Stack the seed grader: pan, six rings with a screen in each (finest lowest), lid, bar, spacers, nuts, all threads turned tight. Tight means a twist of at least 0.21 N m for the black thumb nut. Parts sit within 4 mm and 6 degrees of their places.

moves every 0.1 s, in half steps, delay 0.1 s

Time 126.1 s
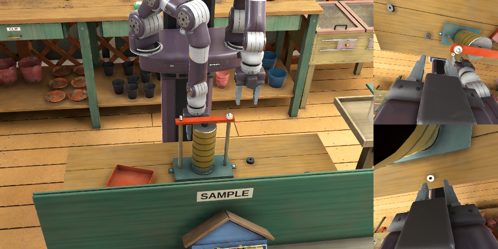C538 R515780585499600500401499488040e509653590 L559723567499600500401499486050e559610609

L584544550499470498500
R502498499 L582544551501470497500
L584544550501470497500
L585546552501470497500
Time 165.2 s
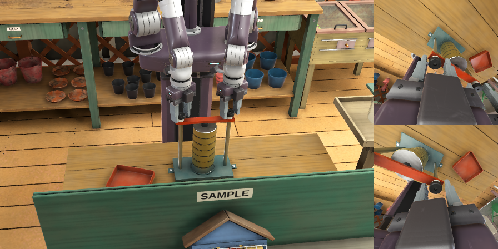C538 R498730551500600500441500419044e479619593 L540729556500600500427500432044e548618600

R498498501500386500500 L501498502501386502500
R500498500500384500500 L501498502499384503500
R501498502498384501500 L501498502500384500500
R502498504498384501500 L499498503500384500500
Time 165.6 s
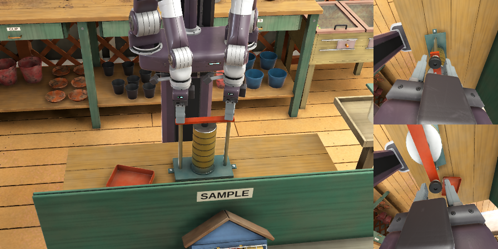C538 R498730551501600500521500402044e479619593 L540729556500600500502500400044e548618600

R499498503498386501500 L499498503501386502500
R499500503498386501500 L498498501499386503500
R499500503499386503500 L500500500500386500500
R501498502501394502500 L501500502500394500500
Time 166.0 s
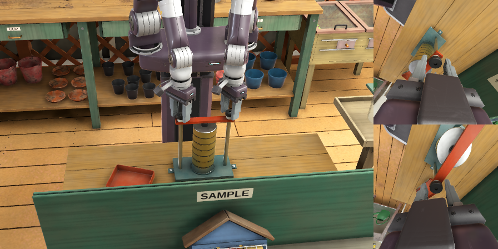C538 R497730551500600500586500450044e479619593 L540729556500600500575500434044e548618600

R501498502500432500500 L499498503500432500500
R499498503499472498500 L499498503500472500500
R499498503
R499498503500502500476 L501498502500500500476
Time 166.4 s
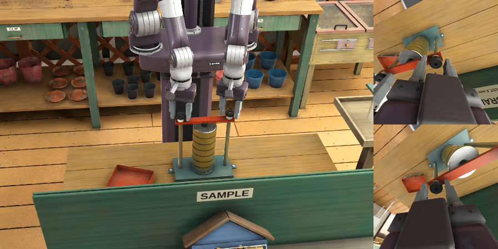C538 R498730551501600500598499479044e479619593 L540729556500600500592500460044e548618599

hold
hold
hold
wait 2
R498498501500546500500 L499498503497548499500
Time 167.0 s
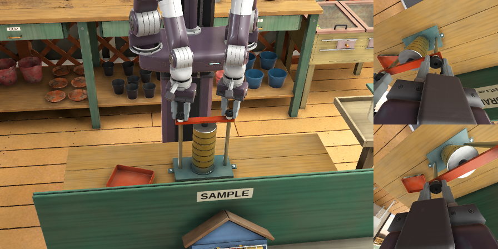C538 R498730551501600500598499478030e479619593 L540729556500600500592500460030e548618600

R498498501500592500500 L499498503497594499500
R498498501500614500500 L501498502499614498500
R498498501500616500500 L501498502499614498500
R498498501502616499500 L501498502499614498500
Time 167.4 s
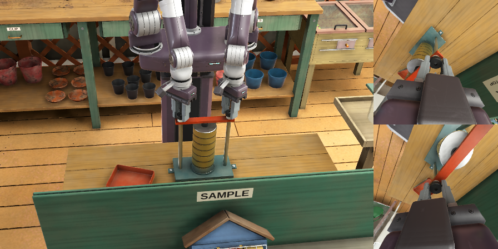C538 R498730551500600500565500424030e480619593 L539729556499600500549500413030e548618600

R498498501502614499500 L500498500499614498500
R498498501500616500500 L500498500497614499500
R498498501500616500500 L502498499497614499500
R498498501500616500500 L502498499496616497500
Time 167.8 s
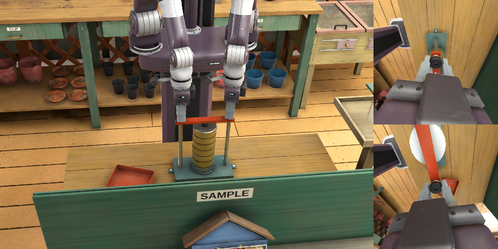C538 R498730551500600500487500401030e480619593 L539729556499600501469501405030e548618599

R498498501500614500500 L501498497496616497500
R498498501499614498500 L501498497497616499500
R498498501499614498500 L501498497497614499500
R498498501499616498500 L499498498497616499500
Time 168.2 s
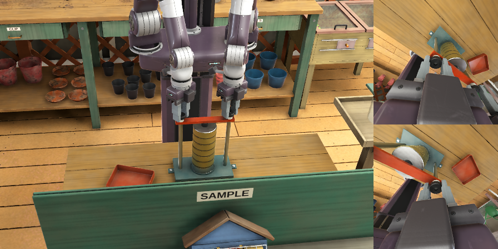C538 R498730551500600500418500442030e480619593 L540729556500600501409500459030e548618599

R498498501502616499500 L498498496497616499500
R498500501501616497500 L498498496497614499500
R498500501499614498500 L498498496497614499500
R498500501499614498500 L498498496497616499500
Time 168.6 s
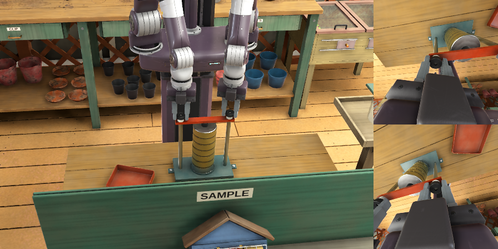C538 R498730551500600500403500523030e480619593 L540729556500600501408500540030e548618599

R498500501499616498500 L496498497496616502500
R498500501499614498500 L496498497496614502500
R498500501499614498500 L496498497497614499500
R498500501499614498500 L496498497497614499500
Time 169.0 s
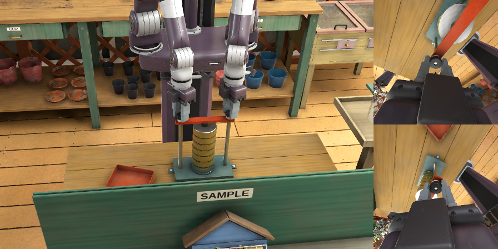C538 R498730551500600501452499588030e480619593 L540729556500600501470499595030e548618599

R498500501499614498500 L496498500497614499500
R498500501497616499500 L496498500497616499500
R498500501497614499500 L496498500497614499500
R498500501497614499500 L496498500497614499500
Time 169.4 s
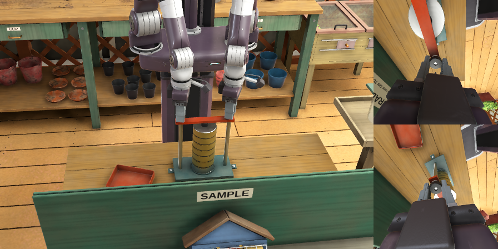C538 R498730551500600501533499595030e480619593 L540729556500600501550499587030e548618599

R498500501497606499514 L496498502497608499514
R498500501497568499500 L496498502498568501500
R498498501498528501500 L496498502498526501500
R499498503 L499500503498504501500
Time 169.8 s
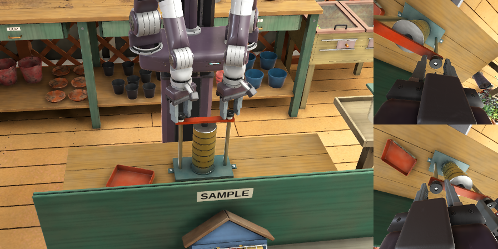C538 R497730551500600500581499558044e479619593 L540729556500600501591500542044e548618600

R501498502500492500500 L501500502498492501500
R501498502500452500500 L501498502500454500500
R499498503500410500500 L501498502500412500500
R499498503500390500500 L499498503500390500500
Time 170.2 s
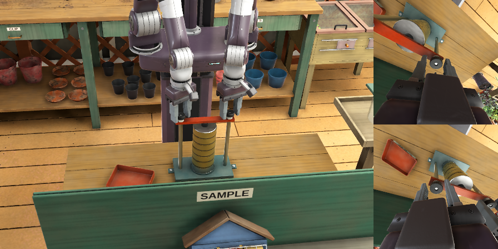C538 R498730551500600500566500575044e480619593 L540729556500600500580500561044e548618600

R499498503500386500500 L499498503501386502500
R501498502500386500500 L499498503501386502500
R501498502500386500500 L501498502500384500500
R499498503500384500500 L501498502500384500500
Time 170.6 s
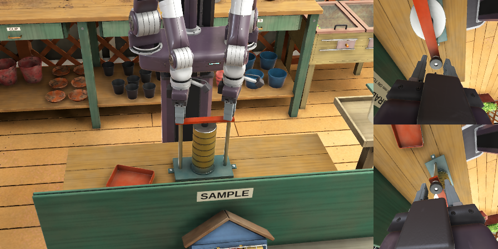C538 R498730551500600500490500599044e480619593 L540729556500600500509500600044e548618600

R499500503500384500500 L499498503501386502500
R499500503500384500500 L499500503501384502500
R501498502500386500500 L501500502500386500500
R501498502498386501500 L501498502500384500500
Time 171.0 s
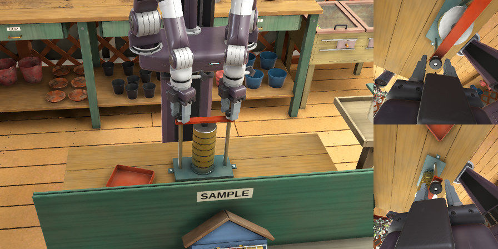C538 R498730551500600500419500558044e480619593 L540729556500600500432500573044e548618600

R499498503498386501500 L499498503501386502500
R499498503500384500500 L499498503501386502500
R499498503500386500500 L499498503500386500500
R501498502500386500500 L498498501500384500500
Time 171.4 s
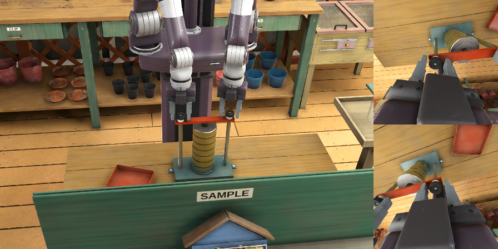C538 R498730551501600500402501479044e479619593 L540729556500600500400500498044e548618600

R501498502501386502500 L499498503499386503500
R499498503499384503500 L501498502499386503500
R499500503498386501500 L501498502500386500500
R499500503500386500500 L501498502500384500500
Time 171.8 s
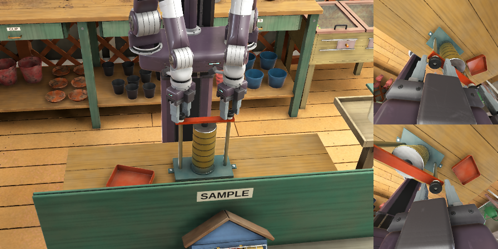C538 R498730551500600500450500413044e480619593 L540729556500600500434499425044e548618600

R498498501500386500500 L499500503501386502500
R500498500500386500500 L499500503501386502500
R501498502498386501500 L499498503500386500500
R502498504498384501500 L501498502500386500500
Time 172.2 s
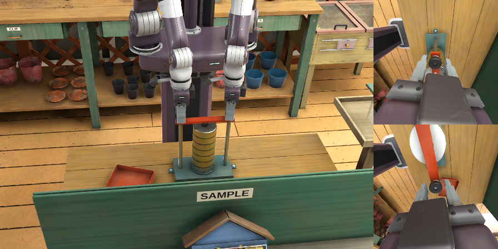C538 R498730551501600500530500405044e479619593 L540730556500600500512500401044e548618600

R500498504500386500500 L501498502498386501500
R499498503500386500500 L499498503498384501500
R498498501498392501500 L499498503501392502500
R500498500498430501500 L499498503501432502500
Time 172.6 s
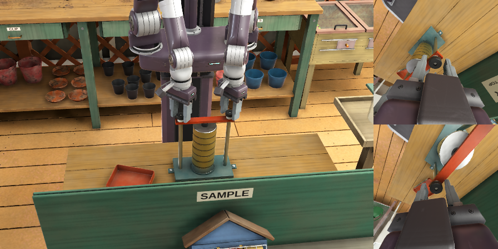C538 R498730551501600500591500458044e479619593 L540729556500600500581500442044e548618600

R501500502 L500498500500472500500
R499500503500496500500
R499498503500500500476 L499498503500502500476
L499498503500502500500
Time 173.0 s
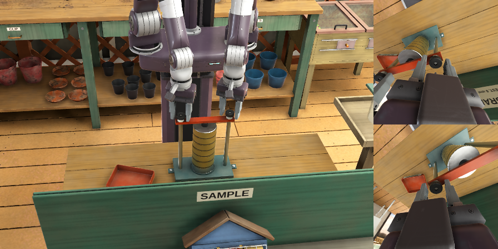C538 R497730551500600500598500479042e480619593 L540729555500600500592500460040e548618600

hold
hold
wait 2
R499498503500548500500 L499500503500546500500
R499498503500594500500 L499500503499594498500
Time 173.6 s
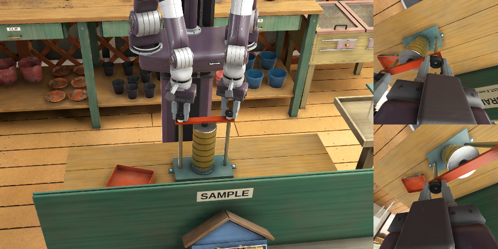C538 R498730551500600500594500466029e480619593 L540729556500600500586500449030e548618600

R499498503500614500500 L501500502499614498500
R499498503500614500500 L501500502499614498500
R499498503499614498500 L501500502497614499500
R499498503499614498500 L503500501497614499500
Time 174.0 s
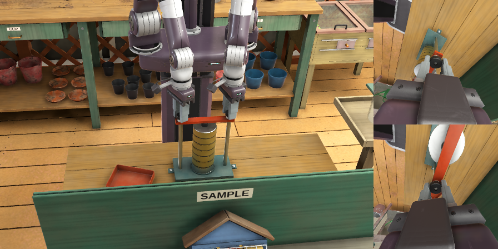C538 R498730551500600500538500408029e480619593 L539729556499600501520501402030e548618600

R499498503499614498500 L503500501497614499500
R499498503499616498500 L502500499497616499500
R499498503499614498500 L502500499497616499500
R500498500500614500500 L501500497497614499500
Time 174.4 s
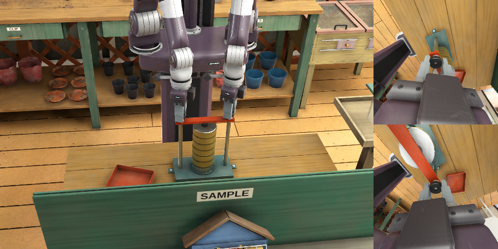C538 R497730551500600500458500409029e480619593 L539729556499600501441501419030e548618600

R500498500502614499500 L501500497496614500500
R500498500501614497500 L501500497496614500500
R500498500499616498500 L500500496496616500500
R500498500499616498500 L500500496497616499500
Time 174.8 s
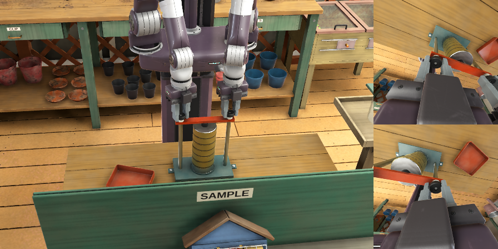C538 R498730552500600500404500471029e480619593 L540729556500600501401500489030e548618600

R500498500501614497500 L498500496497616499500
R499498498501612497500 L498500496497614499500
R497498499499614498500 L498500496497614499500
R497498499499616498500 L496500497497616499500
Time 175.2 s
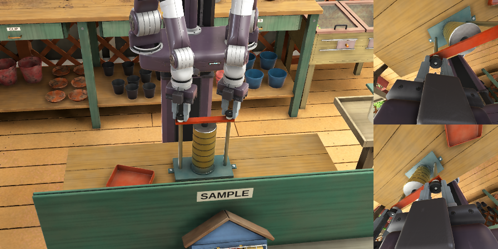C538 R498730552500600500414499551029e480619593 L540730556500600501426499567030e548618600

R497498499499616498500 L496500497497614499500
R497498499499614498500 L496500497498614501500
R496498500499614498500 L495500498498614501500
R496498500499614498500 L495500498497614499500
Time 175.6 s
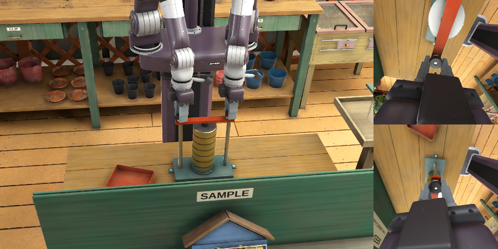C538 R498730551500600501481499598029e480619592 L540730556500600501500499600030e548618599

R496498502497614499500 L496500500497616499500
R496498502497616499500 L496500500498616501500
R496498502497616499500 L496500500498614501500
R496498502497606499515 L496500502498606501514
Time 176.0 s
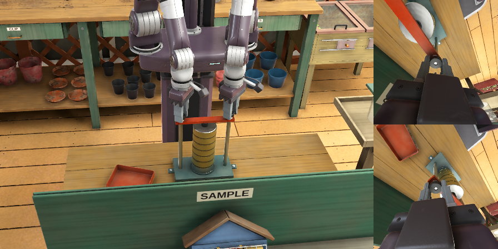C538 R498730551500600501560499580029e480619592 L540730556500600501574499567030e548618599

R496498502497568499500 L496500502498570501500
R497498504497528499500 L496500502498528501500
hold
R501498502500492500500 L499498503498492501500
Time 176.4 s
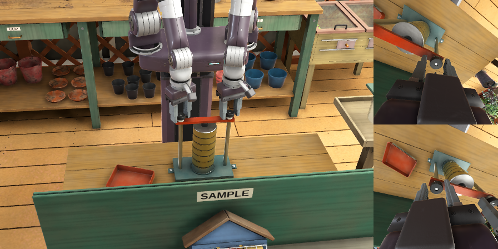C538 R497730551501600500582499557044e479619593 L539730556500600500591500541044e548619599

R501498502501452502500 L501498502498452501500
R499500503498410501500 L501498502500410500500
R499500503498390501500 L501498502501390502500
R499498503500386500500 L499498503501386502500
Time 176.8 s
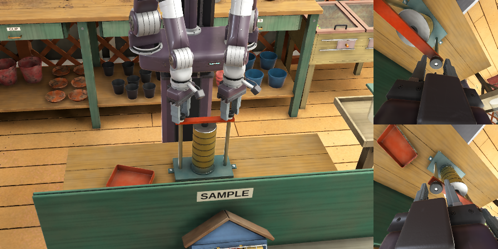C538 R497730551500600500541500591044e480619593 L540730556500600500557500582044e548618600

R501498502500386500500 L499498503500386500500
R500498500500384500500 L499498503500384500500
R499498503500384500500 L499498503501384502500
R499498503500386500500 L501498502501386502500
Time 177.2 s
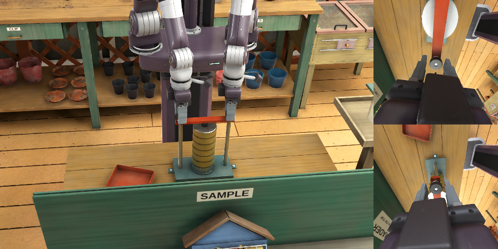C538 R498730551501600500459500591044e479619593 L540730556500600500477500597044e548618600

R499500503498386501500 L501498502500386500500
R501500502498386501500 L499500503500386500500
R501498502501384502500 L499500503501386502500
R501498502501386502500 L499498503501386502500
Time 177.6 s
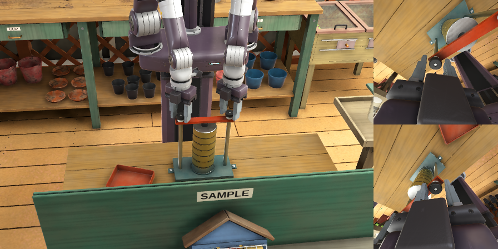C538 R498730551500600500405500531044e480619593 L540730556500600500413500549044e548618600

R499498503500386500500 L501498502501384502500
R499498503500386500500 L501498502500384500500
R499498503498384501500 L499498503500386500500
R501498502498386501500 L498498501498386501500
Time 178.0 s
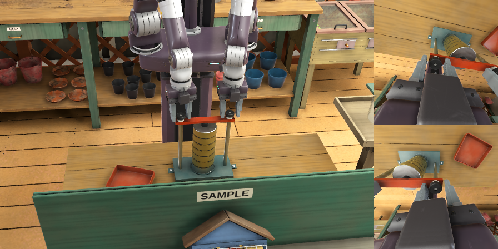C538 R498730551500600500414500450044e480619593 L540730556500600500406500467044e548618600

R499498503500386500500 L499498503499386503500
R499498503500386500500 L501498502501386502500
R500500500498384501500 L501498502501386502500
R500500500499386503500 L499500503500386500500
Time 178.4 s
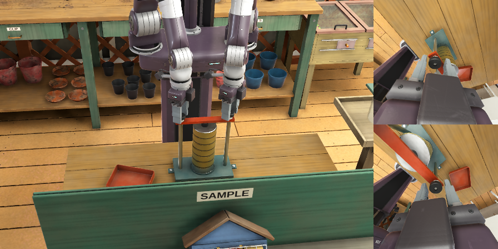C538 R498730551501600500479500402044e479619593 L540730556500600500461500408044e548618600

R499498503499386503500 L499500503500386500500
R499498503500384500500 L499498503501384502500
R499498503500386500500 L501498502499386503500
R501498502500388500500 L501498502498386501500
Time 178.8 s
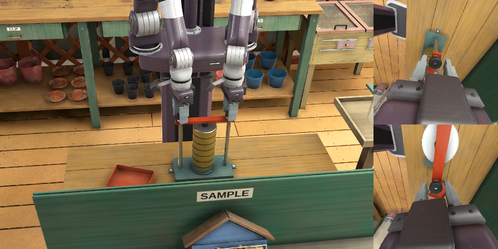C538 R497730551500600500559500419044e480619593 L540730556499600500542500409044e548618600

R501498502498386501500 L499498503500386500500
R501498502498392501500 L499498503501394502500
R499498503500432500500 L499498503500432500500
L501498502
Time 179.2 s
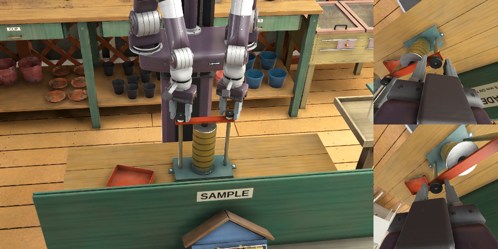C538 R498730551500600500597500477044e480619593 L540730556500600500591500458044e548618600

L501498502500496500500
R501498502500500500476 L501500502500500500476
hold
L499498503
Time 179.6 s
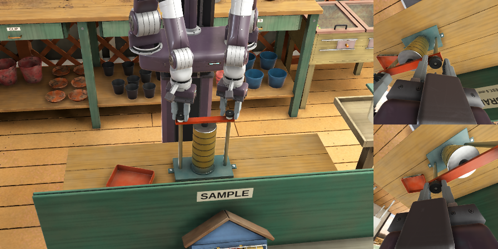C538 R498730551501600500598500478030e480619593 L540730556500600500592500460029e548618600

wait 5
R500498504
hold
hold
R500498504500544500500 L499498503500544500500
R500498504500586500500 L499498503499586498500
R500498504500604500500 L499498503499604498500
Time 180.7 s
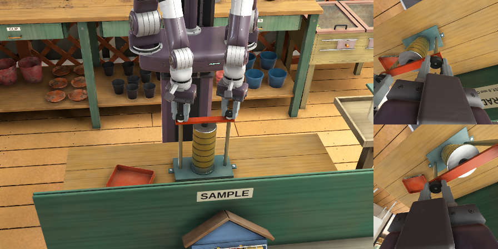C538 R498730551500600500591500459030e480619593 L540730556500600500581500442029e548618600

R500498504500604500500 L501498502499604498500
R500498504500608500500 L501498502499606498500
R502498504500608500500 L501498502499606498500
R502498504499606498500 L502498499499606498500
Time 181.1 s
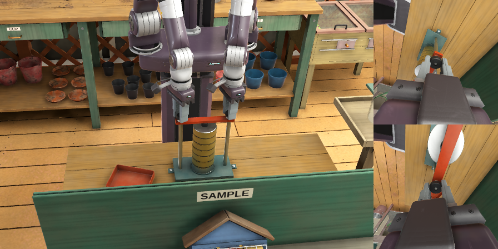C538 R497730551500600500537500407030e480619593 L539730556499600500518500402029e548618600

R502498504499606498500 L502498499497604499500
R502498504499606498500 L502498499497604499500
R502498504500606500500 L502498499497606499500
R501498502502608499500 L501498497497606499500
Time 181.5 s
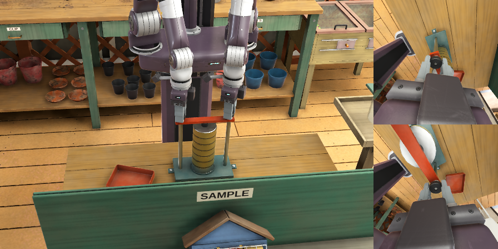C538 R497730551500600500463500407029e480619593 L539730556499600501445500416029e548619600

R501498502502608499500 L501498497497606499500
R501498502499606498500 L501498497496606500500
R501498502499606498500 L500498496496606500500
R501498502499606498500 L498498496496606500500
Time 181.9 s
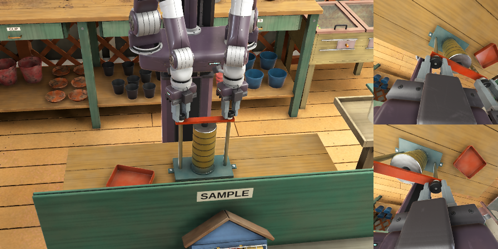C538 R498730552500600500408500460029e480619593 L540730556500600501402500478029e548619599

R501498502501604497500 L498498496496606500500
R500498500501606497500 L498498496496606500500
R500498500499606498500 L498498496498604501500
R500498500499606498500 L496498497498604501500
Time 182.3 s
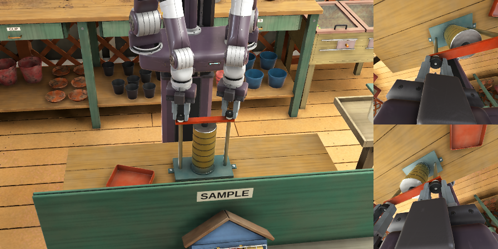C538 R498730552500600500406500535029e480619592 L540730556500600501415500552029e548619600

R498500501499606498500 L496498497498606501500
R498500501499604498500 L496498497498606501500
R498500501499602498500 L496498497498604501500
R498500501499598498500 L495498498498598501500
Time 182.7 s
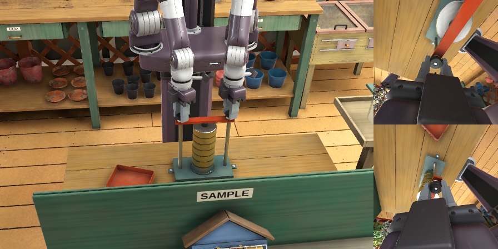C538 R498730551500600501456499590030e480619592 L540730556500600501474499597029e548619599

R498500501499590498500 L496498500497588499500
R499498503500576500500 L496498500497574499500
R499498503500562500500 L498498501497562499500
R499498503498536501500 L500498500498540501500
